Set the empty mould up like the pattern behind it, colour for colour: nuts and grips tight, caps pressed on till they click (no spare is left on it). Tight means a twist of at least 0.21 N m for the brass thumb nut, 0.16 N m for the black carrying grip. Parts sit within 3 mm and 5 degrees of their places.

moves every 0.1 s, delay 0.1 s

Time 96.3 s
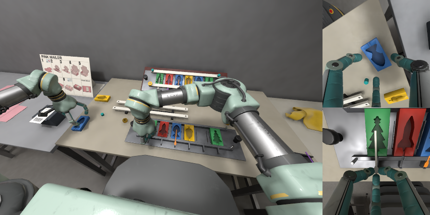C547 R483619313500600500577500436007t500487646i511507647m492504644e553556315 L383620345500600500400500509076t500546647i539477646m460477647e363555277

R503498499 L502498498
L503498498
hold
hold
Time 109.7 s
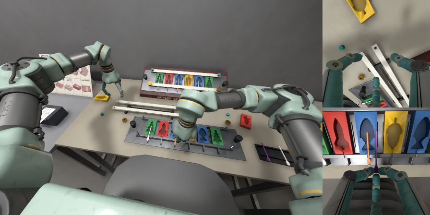C547 R520614306501600500576499435007t500487646i511507647m492504645e593556307 L431607384500600499516501599076t500546647i540477646m461477647e401544320

R439514510t500503499i498497499
R461513506t500502499i499497499m499501500
Ri499498499
R495502500t500501500m498501501
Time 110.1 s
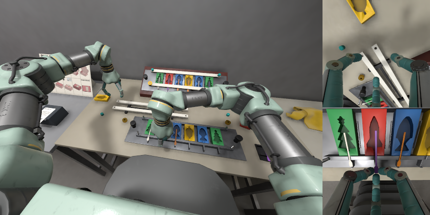C547 R501618310501600500577499436008t500487646i512507647m492504645e572558313 L431607384500600500516500599076t500546647i540477646m461477647e401544320

hold
Rt500502499i498497499m500500501
Ri498498499
R500499499500499500500t500502499i499498499
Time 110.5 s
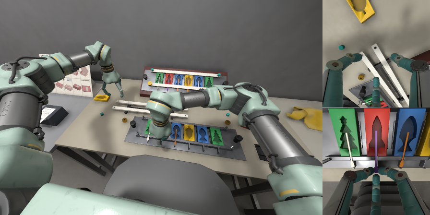C547 R500619310500600500577500436009t500487647i512507647m491505646e570559314 L431607384500600500516500599076t500546647i540477646m461477647e401544320

Rt500501499m499501499
R501499499t500501500m499501500 L502498498
Ri499499500
Rt500503499i497497498m502499499
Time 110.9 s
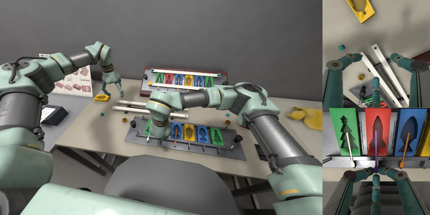C547 R500619310500600500577500436010t500486647i512507647m491506646e570559314 L431607384500600500516500599076t500546647i540477646m461477647e401544320

Ri496497498
hold
Rt500502499i498498499m500500501
hold
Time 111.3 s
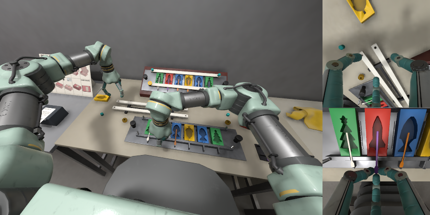C547 R500619310500600500577500436007t500487646i511507646m492505645e570559314 L432607384500600500516500599076t500546647i540477646m461477647e401544320

Rm498501500
Rm498501500
hold
hold
Rm498501500
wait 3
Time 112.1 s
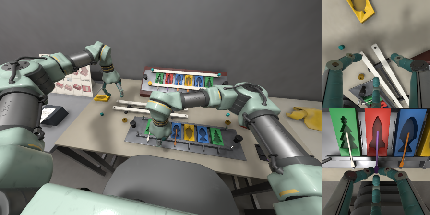C547 R500619310500600500577500436010t500487646i511507646m489507646e570559314 L432607384500600500516500599076t500546647i540477646m461477647e401544320

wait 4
R502499498
hold
hold
R502499499
hold
hold
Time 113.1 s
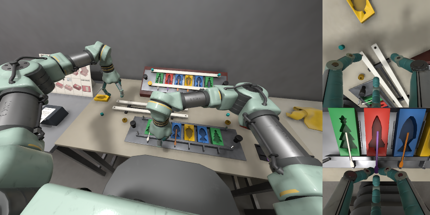C547 R500619310500600500577500436010t500487646i511507646m488507646e570559314 L432607384500600500516500599076t500546647i540477646m461477647e401544320

hold
R501499498500499500500
R501502497
R501508497
R501515497500499500500
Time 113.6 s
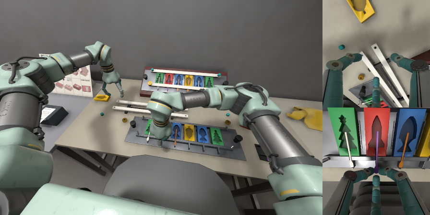C547 R501619309500600500578500437010t500487646i511507646m488507646e571559314 L432607384500600500516500599076t500546647i540477646m461477647e401544320

R501518498
R501518498
R500511499
hold
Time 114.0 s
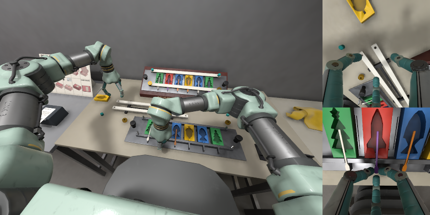C547 R501625309500600500578500438010t500487646i511507646m488507646e570562313 L432607384500600500516500599076t500546647i540477646m461477647e401544320

hold
R501500499
hold
hold
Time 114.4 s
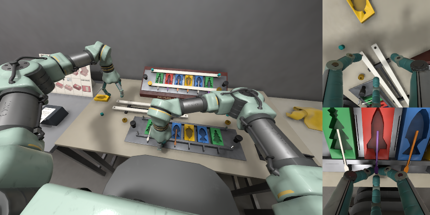C547 R501626309500600500578500438010t500487646i511507646m488507646e570563313 L432607384500600500516500599076t500546647i540477646m461477647e401544320

hold
R501498498i499498499m499501500 L502510498t500496500i497502500m504502500
Rt500501500i500499500m499500500 L502521498t500488500i490506500m510506500
R501497499t500499500i501500500 L502530498t500488500i490506500m510506500
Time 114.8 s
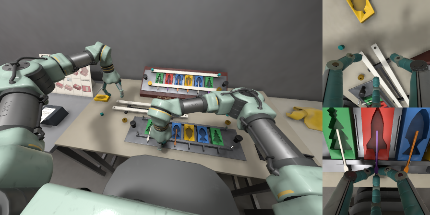C547 R501626309500600500578500438011t500487646i511507647m488507646e570564313 L432608384500600500516500599072t500544647i538478646m462478647e401544320

Rt500498500i502501500m498501500 L502530499t500496500i494504501m506503500
Rt500496500i503502500m497502500 L502522499t500495499i495503499m506503499
R501497499t500495500i504502500m496503500 Lt500496500i498501500m503502500
R501490498t500494500i506503500m496503501 Lt500497499i497502499m503502499
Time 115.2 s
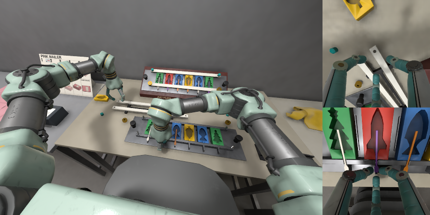C547 R501626309500600500578500438017t500484647i514509647m486508646e571563313 L432618384500600499516501599051t500534647i529483646m472483646e401549321

R501481499m496502501 L501499498t500494498i493504498m507504498
R504469505501504500500t500497500i503501500e504483501 Lt500498500i499501500m502501500
R510462515501509500500e510478500 Lt500496499i496502499m504503499
R522465534500519500500e521481497 Lt500503501i502499501m496498501
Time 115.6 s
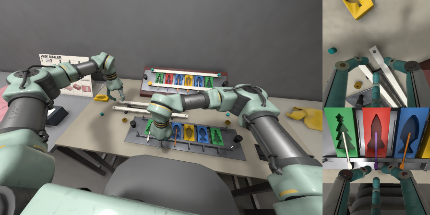C547 R501619310500600500577500436027t500478647i519511647m482510646e571560313 L432618384500600500516500599042t500529646i525485645m476486646e401550321

R533475553500528500500 Li502499501
R541486566500535500500 Lt500503501
R545494572500538500500
R546497573500539500500
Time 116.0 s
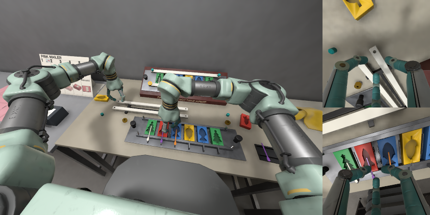C547 R511612327500600500554500416027t500478647i519511647m482510646e579555312 L432618384500600500516500599046t500531646i527485646m473484646e401550321

R546498574501540500500
R546499573501540500500
R545501571501539500500
R539511561501533500500
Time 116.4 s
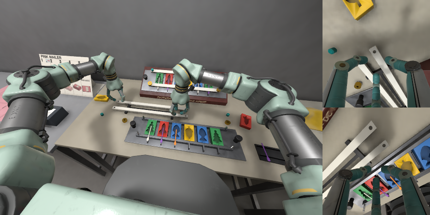C547 R526612351500600499512499401027t500478647i519511647m481510646e584554310 L432619384500600500516500599047t500532646i527485646m473484646e401550321

R531520547501526500500
R519520527
R509512512501508499500
R503504503
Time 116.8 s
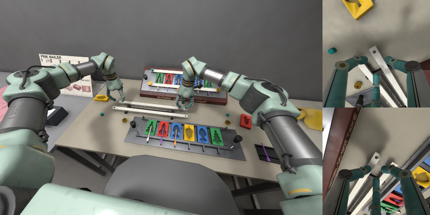C547 R535617366500600499485499401027t500478647i519511647m481510646e581557311 L432619384500600500516500599047t500532646i527485646m473484646e401550321

hold
hold
hold
R500512499t500492500i507504500m492505500 L501510499
R499523499t500491500i509505500m491505500e494520499 L500522499
